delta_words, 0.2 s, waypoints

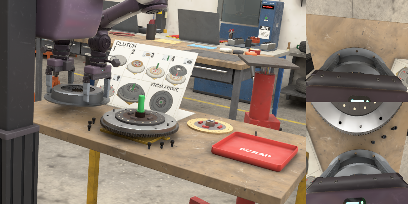R -181 412 1647, 0 100 -2, -52 -1 -85, 110. L -340 414 1744, 1 100 -1, 52 0 85, 110. Base. Camera 1296, 2 24 97, 100 -9 0

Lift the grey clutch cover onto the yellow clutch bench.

R left 19 down 28 away 12 tipaway 3 cw 1 tipleft 3 L right 16 down 28 near 8 tipnear 1 cw 1 tipright 3 close 1 B500500500
